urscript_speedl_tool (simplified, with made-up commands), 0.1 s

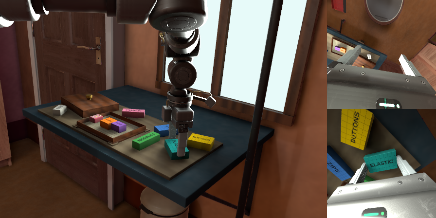R 57 369 731, 0 100 0, 23 0 -97, 81. L -516 69 814, 0 100 0, -91 0 42, 110. Camera 407, 2 34 94, 100 -5 0

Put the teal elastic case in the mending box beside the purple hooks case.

right: speedl(in_tool([0.001, -0.001, -0.070, 0.00, 0.00, 0.00]), a=5)
right: rq_move(73)
left: speedl(in_tool([0.000, 0.000, 0.000, 0.00, 0.00, 0.00]), a=5)
left: rq_move(0)
